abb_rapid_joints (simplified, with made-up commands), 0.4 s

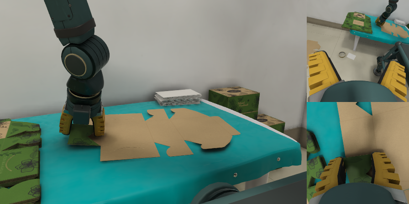R joints 51 94 -32 75 1 -25 -115, 210 -605 378, 4 -44 -90, -96 23 -15, 50. L joints 42 88 21 87 25 38 33, 463 58 572, -2 -92 -39, -100 0 5, 87. Torso joints 31. Camera 277 -23 604, -38 -88 -28, -92 39 -1
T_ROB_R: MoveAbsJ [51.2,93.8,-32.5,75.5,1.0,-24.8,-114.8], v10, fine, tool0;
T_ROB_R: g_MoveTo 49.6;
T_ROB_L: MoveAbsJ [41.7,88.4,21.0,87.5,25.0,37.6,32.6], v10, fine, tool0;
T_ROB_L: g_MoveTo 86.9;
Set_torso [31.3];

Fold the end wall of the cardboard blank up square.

T_ROB_R: MoveAbsJ [49.6,94.9,-32.9,84.9,2.3,-34.1,-113.9], v150, fine, tool0;
T_ROB_R: g_MoveTo 40.6;
T_ROB_L: g_MoveTo 87.0;
